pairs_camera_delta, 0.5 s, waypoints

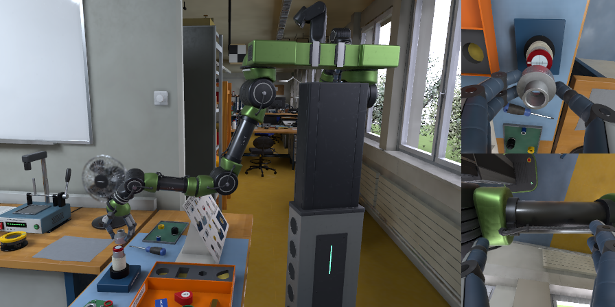R 538 -334 1458, -1 98 18, -19 -18 97, 126, tips 0 -76 145, 12 74 147, -12 74 147. L -427 320 1198, -1 98 19, -99 -3 12, 40, tips 0 28 145, 12 -29 147, -12 -29 146. Base. Camera 1558, 1 -98 -18

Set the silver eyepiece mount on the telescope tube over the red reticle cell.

R: position x=+0 y=+0 z=+0 rotation rx=+0.0 ry=+0.3 rz=+0.1 thumb thumb_x=+0 thumb_y=+1 thumb_z=+0 | L: position x=-6 y=+6 z=-21 rotation rx=-0.5 ry=-4.9 rz=-0.8 grip=-14 thumb thumb_x=+0 thumb_y=-19 thumb_z=-6 index index_x=+0 index_y=+18 index_z=-5 middle middle_x=+0 middle_y=+18 middle_z=-5 | base forward=+0 left=+0 turn_left=+0.0
